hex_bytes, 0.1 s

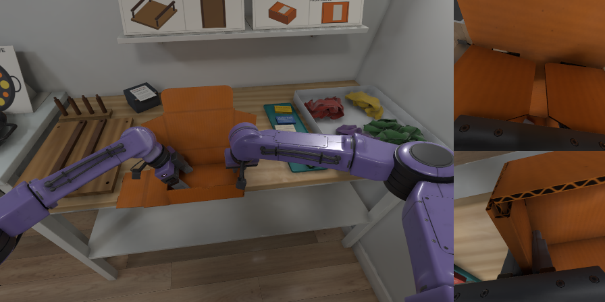R 38 553 463, -4 93 38, -99 0 -12, 14. L -126 562 419, 48 87 6, -13 0 99, 76. Base. Head -7 46. Camera 1404, 0 71 70, 100 0 0

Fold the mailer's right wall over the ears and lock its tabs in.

80D80082F800800800E6180080080080080080031C800800800800800
